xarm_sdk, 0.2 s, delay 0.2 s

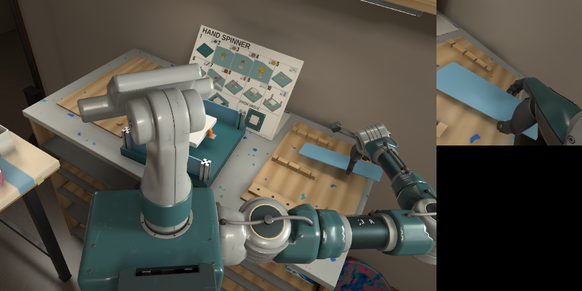R 456 -605 919, 0 0 -100, 77 -63 0, 65, tips 15 7 125, 23 86 126, 6 87 125, -10 43 56, -22 42 51. Base. Camera -275 -7 1708, 72 -14 -68, -11 -99 9
arm.set_servo_cartesian([456.2, -605.2, 918.6, 179.9, -0.1, 50.7])
arm.set_gripper_position(573)
arm.move_thumb(15.1, 6.8, 124.6)
arm.move_index(23.4, 86.4, 125.6)
arm.move_middle(6.4, 86.5, 124.9)
arm.move_ring(-9.7, 43.2, 55.7)
arm.move_little(-22.0, 41.7, 51.3)
base.move(0.0, 0.0, 0.0)

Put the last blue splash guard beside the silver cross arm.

arm.set_servo_cartesian([456.2, -605.5, 924.8, 180.0, -0.2, 51.0])
arm.set_gripper_position(443)
arm.move_thumb(16.0, 28.2, 123.3)
arm.move_index(22.5, 75.8, 125.4)
arm.move_middle(6.3, 76.0, 123.4)
arm.move_ring(-9.8, 42.6, 55.9)
arm.move_little(-21.6, 41.3, 51.7)
base.move(0.1, 0.1, 0.0)
